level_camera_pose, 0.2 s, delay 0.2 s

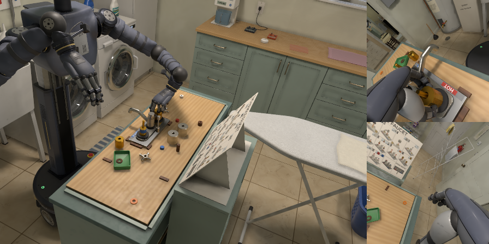R -250 516 826, 0 100 0, 83 0 -55, 96, tips 15 -12 123, 21 106 124, 4 106 125, -13 107 122, -28 104 102. L -22 841 1231, 0 100 0, 74 0 67, 34, tips 15 -21 124, 24 -71 125, 6 -71 125, -10 -40 65, -21 -39 58. Base. Camera 1774, 7 58 81, 99 -12 0
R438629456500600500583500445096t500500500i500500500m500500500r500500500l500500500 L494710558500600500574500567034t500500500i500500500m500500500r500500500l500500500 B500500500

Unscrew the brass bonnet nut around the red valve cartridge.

R437629457 L494710558500600501504499600018t502478494i499511498m500511496r500500496l502500496
